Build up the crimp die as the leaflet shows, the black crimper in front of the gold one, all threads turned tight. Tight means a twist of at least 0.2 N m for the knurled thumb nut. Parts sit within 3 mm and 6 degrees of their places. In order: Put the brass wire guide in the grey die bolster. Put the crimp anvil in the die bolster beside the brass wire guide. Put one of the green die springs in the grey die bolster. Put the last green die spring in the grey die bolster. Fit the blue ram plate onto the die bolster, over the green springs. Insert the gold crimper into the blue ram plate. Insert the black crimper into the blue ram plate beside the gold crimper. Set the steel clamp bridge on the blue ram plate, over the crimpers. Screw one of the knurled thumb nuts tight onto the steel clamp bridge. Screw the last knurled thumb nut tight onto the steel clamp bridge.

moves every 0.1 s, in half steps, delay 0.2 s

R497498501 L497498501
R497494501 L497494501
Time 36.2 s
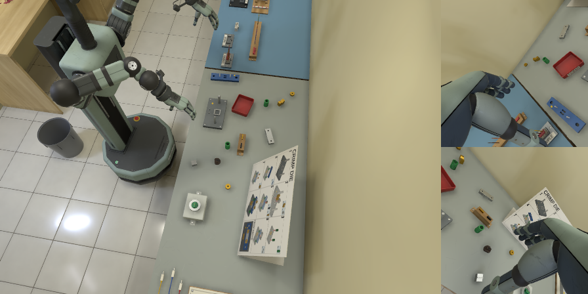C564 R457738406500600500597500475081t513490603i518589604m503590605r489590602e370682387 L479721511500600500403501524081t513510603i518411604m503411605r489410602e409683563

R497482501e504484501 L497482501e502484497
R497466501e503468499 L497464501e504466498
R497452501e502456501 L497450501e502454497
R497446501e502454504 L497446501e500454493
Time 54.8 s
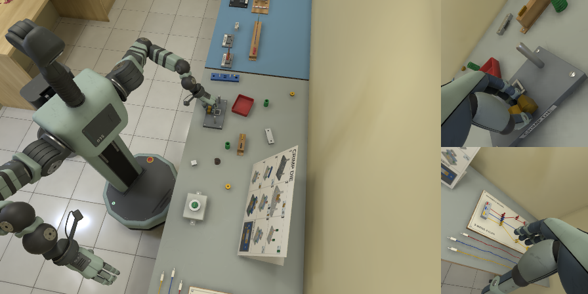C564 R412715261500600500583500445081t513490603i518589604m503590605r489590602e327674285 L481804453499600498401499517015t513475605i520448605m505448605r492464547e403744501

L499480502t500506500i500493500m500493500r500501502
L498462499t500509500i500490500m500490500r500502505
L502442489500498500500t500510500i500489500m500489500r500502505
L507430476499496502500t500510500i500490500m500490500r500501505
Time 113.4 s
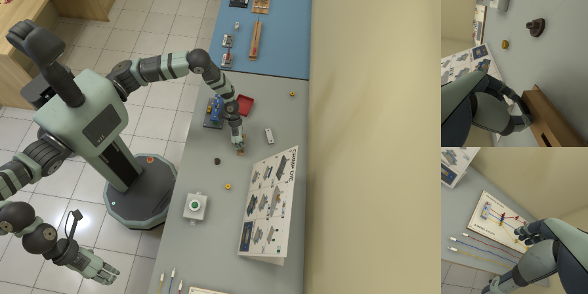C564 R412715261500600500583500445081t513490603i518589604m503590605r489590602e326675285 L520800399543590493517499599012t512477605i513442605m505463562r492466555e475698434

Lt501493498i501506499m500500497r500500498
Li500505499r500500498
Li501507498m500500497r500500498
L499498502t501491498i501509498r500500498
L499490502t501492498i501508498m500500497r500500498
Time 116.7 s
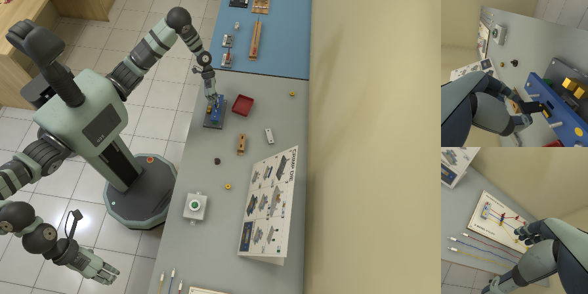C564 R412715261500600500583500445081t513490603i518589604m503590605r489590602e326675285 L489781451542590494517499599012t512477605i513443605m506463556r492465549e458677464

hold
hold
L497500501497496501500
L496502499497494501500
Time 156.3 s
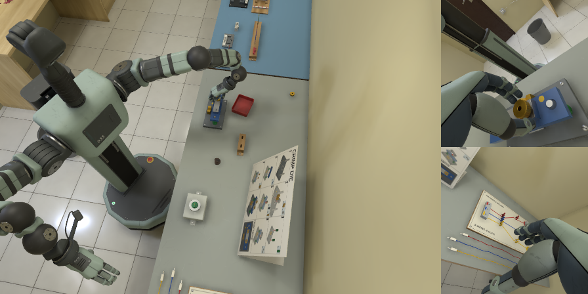C564 R412715262500600500583500445081t513490603i518589604m503590605r489590602e326675285 L492786459500600502593499537035t513485605i520437606m506437605r492466552e473696445

L498498496500382500500r500500502
L497498498500384500500i500501500e455460566
L498498499500386500500
L497500501502386501500
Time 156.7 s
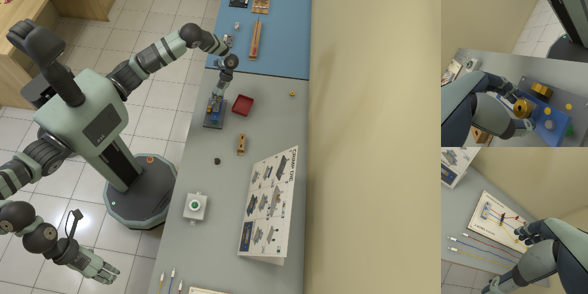C564 R412715261500600500583500445081t513490603i518589604m503590605r489590602e326674285 L492786458499600501533500594035t513484605i520437606m506437605r492466555e465689464

L499500502502386501500
L499498502503384499500
L499496502503386499500
L499498502503384499500e491464474
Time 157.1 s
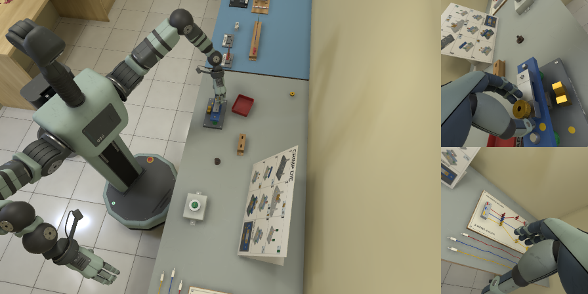C564 R412715262500600500583500445081t513490603i518589604m503590605r489590602e326674285 L492787458498600500452499588035t513484605i520438606m506437605r492466555e457680468

L499498502501384498500
L499498502501386498500
L499498502501402498500
L499498502503416499500
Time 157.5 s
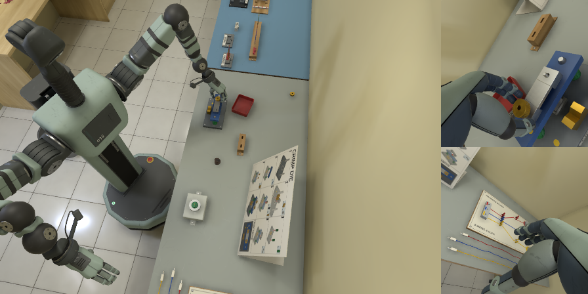C564 R412715261500600500583500445081t513490603i518589604m503590605r489590602e326674285 L492787459498600498403499523035t513484605i520438606m506437605r492466555e456672462

L500498500502424501500
L500500500500424500500e518494420
L499500502500422500500e512502450
L498498503501418498500e514510476
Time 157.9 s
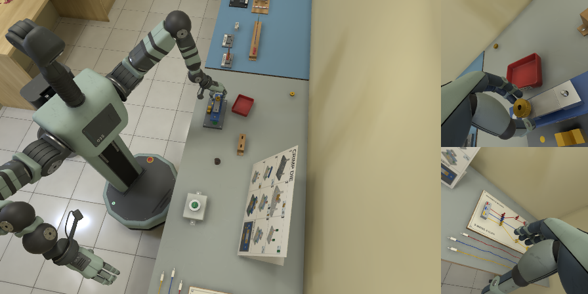C564 R412715261500600500583500445081t513490603i518589604m503590605r489590602e326675285 L493787458499600498406499466035t513484605i520438606m506437605r492466555e460670446

L499496504503408499500e522518464
L501498506503396499500
L501498503503388499500
L499498502503386499500
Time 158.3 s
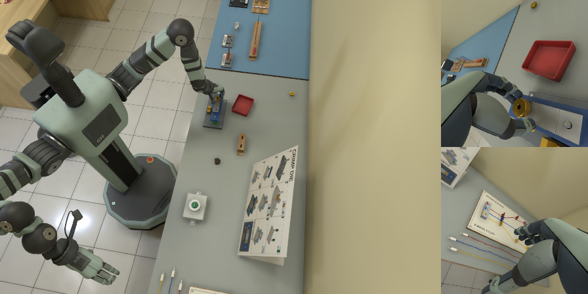C564 R412715262500600500583500445081t513490603i518589604m503590605r489590602e326675285 L493787458500600498446498416035t513484605i520438606m506437605r492466555e463673438

L498498503503384499500
L497498505502382501500
L495500504500384500500
L496500502500382500500
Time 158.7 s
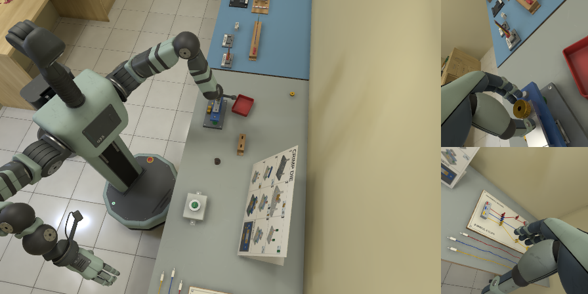C564 R412715261500600500583500445081t513490603i518589604m503590605r489590602e326675285 L493786458502600500526500403035t513484605i520438606m506437605r492466555e467679434

L496500499500384500500
L496500499500384500500
L497500501500384500500
L497500501500386500500
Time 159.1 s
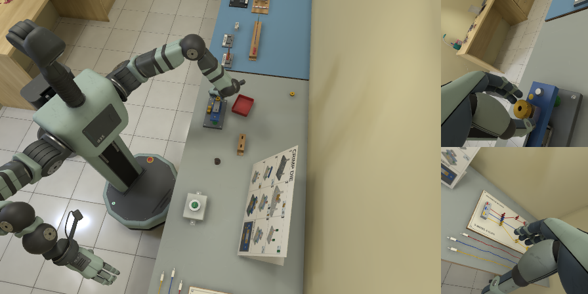C564 R412715261500600500583500445081t513490603i518589604m503590605r489590602e326675285 L492786458502600501590499456035t513484605i520438606m505437605r492466555e471688443

L497498501499396502500
L497498501499414502500
L497498501500446500500
hold
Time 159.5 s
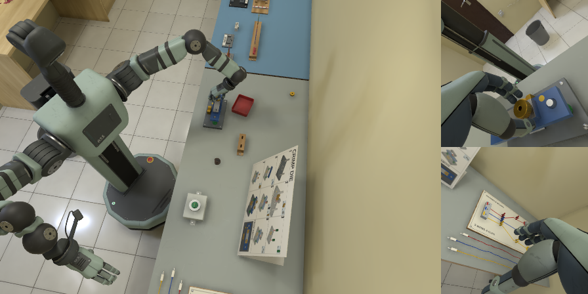C564 R412715262500600500583500445081t513490603i518589604m503590605r489590602e326675285 L492787458500600501596500529035t513484605i520438606m506437605r492466555e469695459

L498498499500496500500
hold
hold
Lt500498500i500503500m500501500
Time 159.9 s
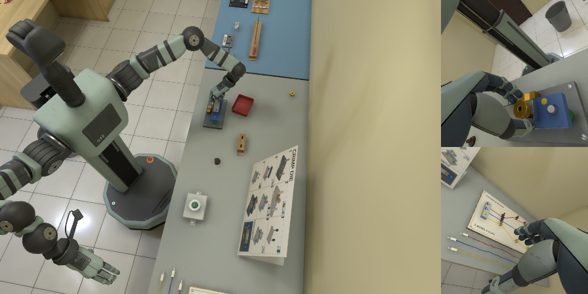C564 R412715261500600500583500445081t513490603i518589604m503590605r489590602e326675285 L492786458500600501592500539035t513484605i520438606m506437605r492466555e468697462

Lt500495500i500506500m500505500
Lt500495500i500506500
Lt500495500i500507500m500505500
Lt500495500i500507500m500505500
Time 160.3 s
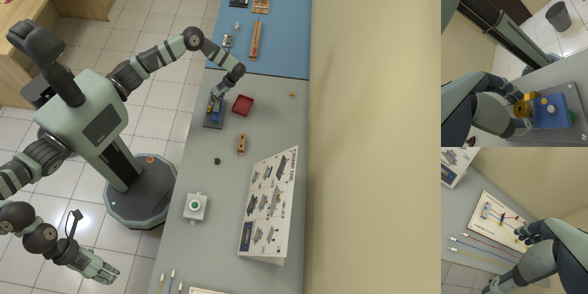C564 R412715262500600500583500445081t513490603i518589604m503590605r489590602e326675285 L492787459500600501592500539027t513481605i520443606m505441605r492466555e468697462

Lt500495500i500507500m500505500
Lt500500499i500502499m500505500
Lt500496499i499505498m500502499
Lt501487496i498508497m500504497r500500499
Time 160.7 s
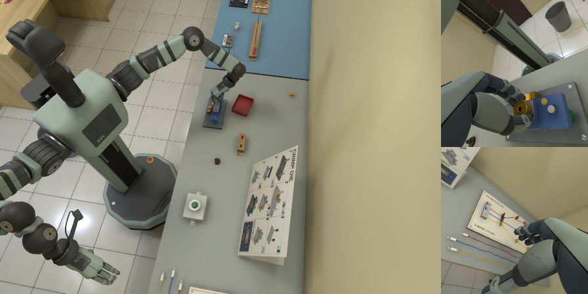C564 R412715261500600500583500445081t513490603i518589604m503590605r489590602e326675285 L492786458500600501592500539020t513479605i521447606m506445606r492466555e468696462

Lt502479493i498511496m499507496r500500497
L497498501500502500500t502477492i498512496m499509496
L498498499500526500500t502479493
L498498499501558498500r500500498
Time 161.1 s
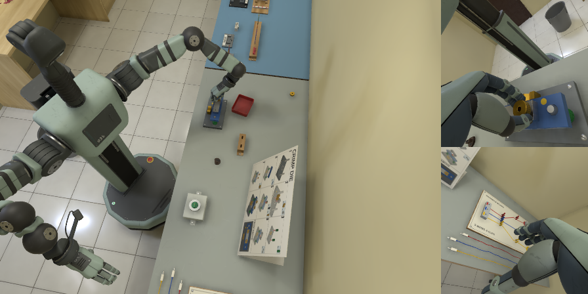C564 R412715262500600500583500445081t513490603i518589604m503590605r489590602e326675285 L492787459500600501592500538017t513476604i520448605m505445605r492466553e468697462

L497498498501586498500r500500498
L497498498500606500500r500500498
L497498501499614502500
L497498501497618501500r500500498
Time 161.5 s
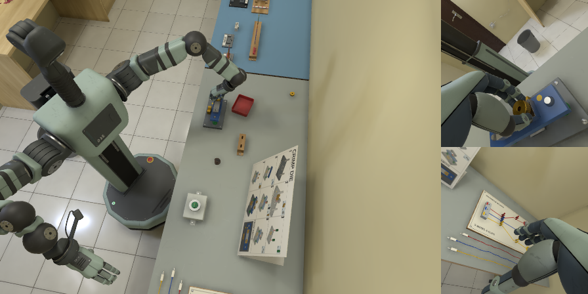C564 R412715261500600500583500445081t513490603i518589604m503590605r489590602e326675285 L492787458501600502599499483017t514476604i520448605m505446604r492466551e472691448

L497498501498616499500
L496498502498616499500
L496498502498616499500t500479493r500499499
L497498501500618500500
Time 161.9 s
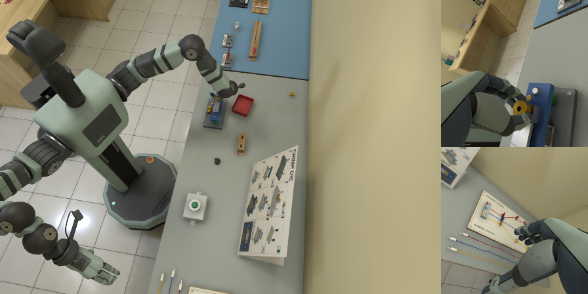C564 R412715261500600500583500445081t513490603i518589604m503590605r489590602e326675285 L493787458502600500552499415017t514477604i520448605m505446604r492466549e469682436

L499498502500618500500
L499498502498616499500
L496498502497614501500t499479493r500499499
L496500502497608501500
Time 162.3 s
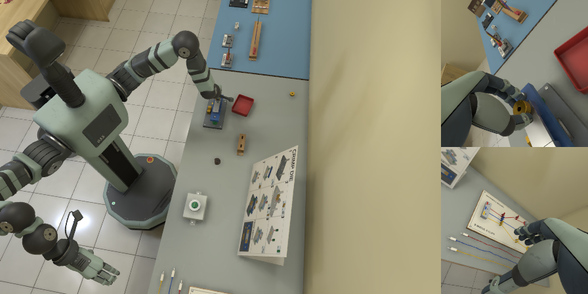C564 R412715261500600500583500445081t513490603i518589604m503590605r489590602e326675285 L493787458501600499470499405017t514476604i520448605m505446604r492465548e465674434

L496500502498598499500e477480559
L496500502498588499500e482484538
L496500502498580499500e488492528
L498500503497580501500e498506532
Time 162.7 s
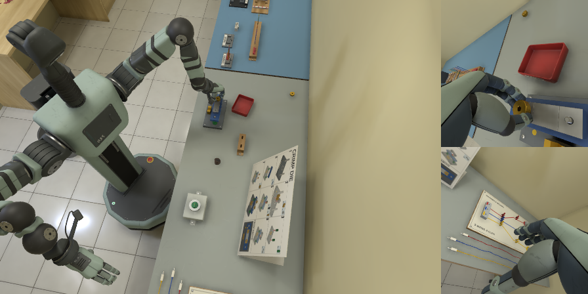C564 R412715261500600500583500445081t513490603i518589604m503590605r489590602e326675285 L493787458500600499414499448017t514476604i520448606m505446605r492465547e460670444

L498500503497582501500e496514555
L499498504498586499500
L499500504497596498500
L498500503496608499500
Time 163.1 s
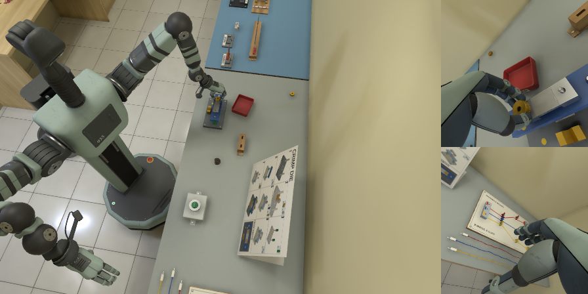C564 R412715261500600500583500445081t513490603i518589604m503590605r489590602e326674285 L493787458498600499400498505017t513476604i520448606m505446605r492465547e459672454

L499498502498616499500
L499500502498616499500
L499500502497618501500
L499500502497618501500e520546513
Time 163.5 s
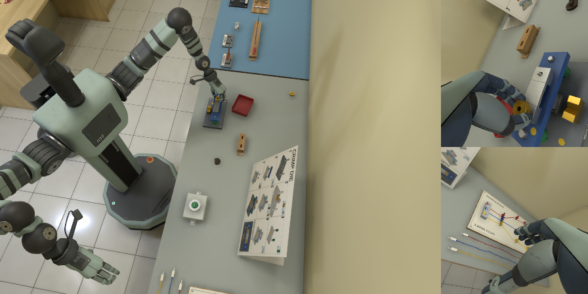C564 R412715261500600500583500445081t513490603i518589604m503590605r489590602e326674285 L492787458499600500434499575017t513476604i520448606m505446605r492465547e460678463

L499498502498618499500
L499498502498618499500
L497500501500620500500
L497498501500618500500t499480493i498512496r500499500
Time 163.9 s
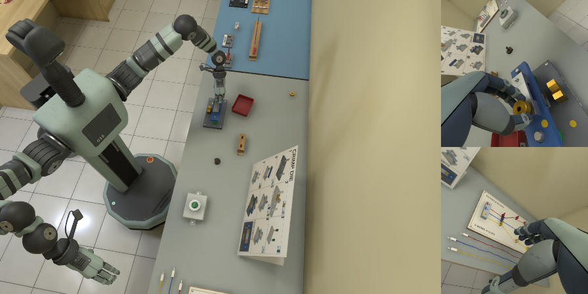C564 R412715262500600500583500445081t513490603i518589604m503590605r489590602e326674285 L492787458499600501513499599017t513476604i520448606m505446605r492465547e465688463

L498498499500616500500
L498498499499616502500
L497498501499618502500e532526396
L497498501500616500500
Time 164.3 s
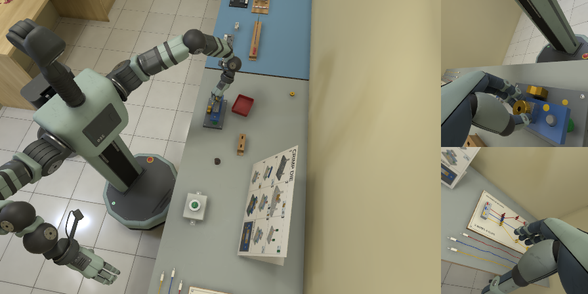C564 R412715262500600500583500445081t513490603i518589604m503590605r489590602e326674285 L492787458500600502583499556017t513476604i521448606m505446605r492464547e472696451

L497498501500604500500
L498498499500590500500
L497498498500556500500
L496498499500524500500
